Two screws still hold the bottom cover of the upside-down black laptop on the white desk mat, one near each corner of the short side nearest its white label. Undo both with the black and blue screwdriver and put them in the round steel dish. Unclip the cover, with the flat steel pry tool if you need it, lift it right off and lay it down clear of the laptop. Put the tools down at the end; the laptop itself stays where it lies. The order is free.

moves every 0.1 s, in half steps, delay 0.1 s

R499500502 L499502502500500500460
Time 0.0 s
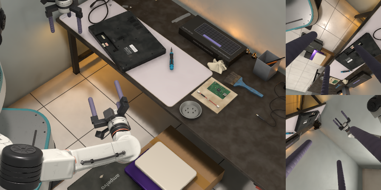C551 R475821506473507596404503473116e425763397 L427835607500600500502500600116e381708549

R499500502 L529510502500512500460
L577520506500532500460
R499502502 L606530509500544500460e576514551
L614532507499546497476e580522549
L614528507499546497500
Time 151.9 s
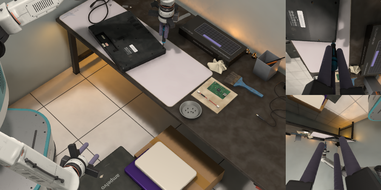C551 R459859467523557579430566473048e396737408 L533868631500600500577500564017e439781611

L497502501500586500500
L499502502500586500500
L499500502500588500500
L497502501500588500500
L497502501500586500500
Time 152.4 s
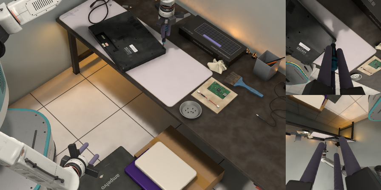C551 R459859467523557579430566473048e396737408 L533867631500600500600500494017e439782613

L497502501500586500500
L497500501498586499500
L497500501498588499500
L498502499500588500500
L497502501500586500500
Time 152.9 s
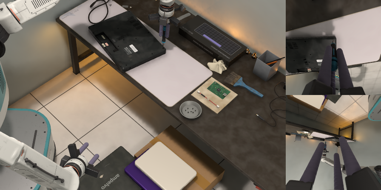C551 R459859467523557579430566473048e396737408 L533868631500600500563500422017e437784617

L497502501500584500500e501522510
L497502501500558500500
L497504501500522500500
hold
L497504501
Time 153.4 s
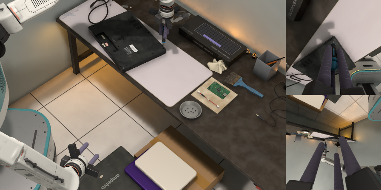C551 R459859467523557579430566473048e396737408 L533868631500600500517500402017e436787619

L499504502
hold
hold
L497504501500464500500
L497506501500426500500
L499506502500414500500e504504491
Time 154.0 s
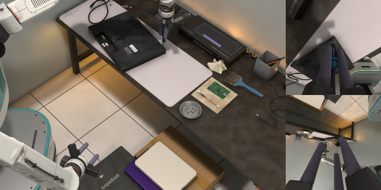C551 R459858467523557579430566473048e396737408 L533868631500600500535500406017e437786618

L499506502500412500500
L499506502500410500500
L497506501501410498500
L497508501501412498500
L499508502500412500500
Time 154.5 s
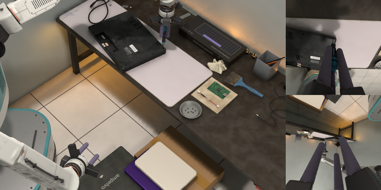C551 R459859467523557579430566473048e396737408 L533868631500600500593500463017e437784616

L499508502500410500500
L497508501500412500500
L497508501500412500500
L497508501500410500500
L497508501500412500500
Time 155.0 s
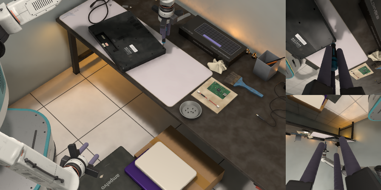C551 R459859467523557579430566473048e396737408 L533868631500600500590500544017e439782612

L497508501500412500500
L497508501500412500500
L497508501500412500500
L497508501500410500500
L497508501500410500500
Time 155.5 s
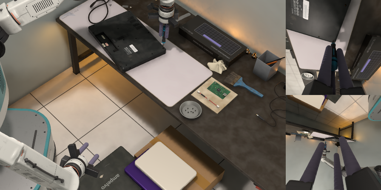C551 R459859467523557579430566473048e396737408 L533868631500600500529500596017e440780609

L497508501500412500500
L497508501500412500500
L497508501500412500500
L497508501500412500500
L497508501500410500500
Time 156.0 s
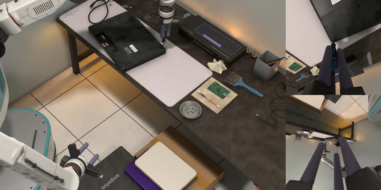C551 R459859467523557579430566473048e396737408 L533868631500600500456500590017e441779605

L497508501500410500500
L497508501500412500500
L497508501500412500500e510508473
L497508501500412500500e517512459
L497508501500408500500e521516449
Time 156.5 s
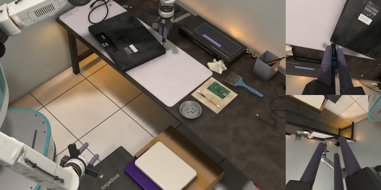C551 R459859467523557579430566473048e396737408 L533868631500600500404500528017e443779601

L497508501502406501500e522522447
L497508501502416501500e519526455
L499502502502452501500e510520473
L499500502502496501500
L497500501500546500500e493496522
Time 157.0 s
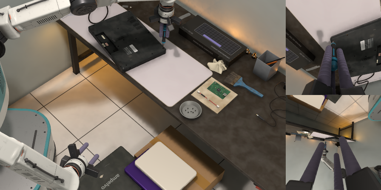C551 R459859467523557579430566473048e396737408 L533868631500600500410500457017e447782590

L497500501498580499500e484490547
L498500503498592499500e484496551
L499500502500592500500e483502549
L497500501500590500500e485506550
L499500502500588500500e487510539
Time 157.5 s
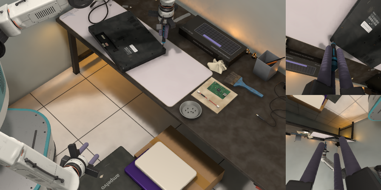C551 R459859467523557579430566473048e396737408 L533868631500600500405500532017e442779603

L499500502500586500500
L497502501500586500500
L497502501500586500500
L497502501500586500500
L497502501500588500500
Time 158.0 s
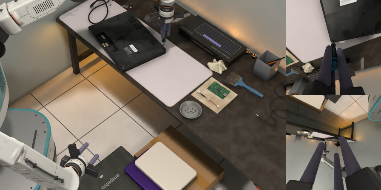C551 R459858467523557579430566473048e396737408 L533867631500600500459500591017e440780608

L497502501500588500500
L499500502498586499500
L499502502498586499500
L497502501500588500500
L497502501500588500500
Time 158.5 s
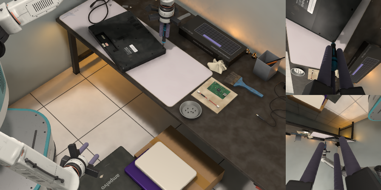C551 R459859467523557579430566473048e396737408 L533868631500600500532500595017e439781611

L498500499500586500500
L497500501500586500500
L497502501500588500500e497518512
L497502501500588500500
L499502502500586500500
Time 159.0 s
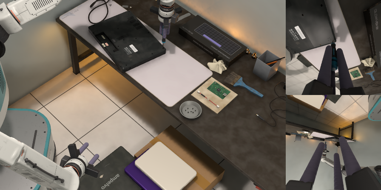C551 R459859467523557579430566473048e396737408 L533867631500600500592500540017e438783615

L500500500500586500500
L498502499500588500500
L497502501498588499500
L496502502498586499500
L497502501500586500500
